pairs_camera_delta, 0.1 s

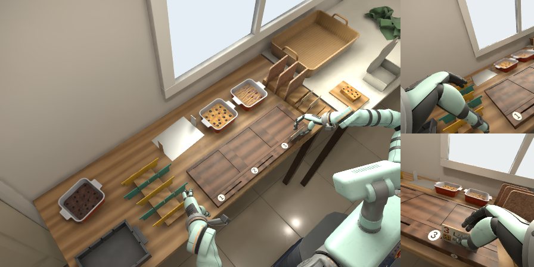R 434 -13 1358, -48 68 56, -56 -73 39, 19, tips 13 24 105, 18 55 106, 4 56 105. L -5 229 1020, 25 12 96, 63 73 -26, 81, tips 13 10 103, 18 -89 104, 3 -89 105. Base. Camera 1217, 0 -53 -85

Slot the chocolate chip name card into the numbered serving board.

R: position x=+11 y=-25 z=-8 rotation rx=+0.4 ry=-0.8 rz=-0.4 grip=+5 thumb thumb_x=+0 thumb_y=-3 thumb_z=+0 index index_x=+0 index_y=+2 index_z=+0 middle middle_x=+0 middle_y=+2 middle_z=+0 | L: position x=+0 y=+0 z=+0 | base forward=+0 left=+0 turn_left=+0.0
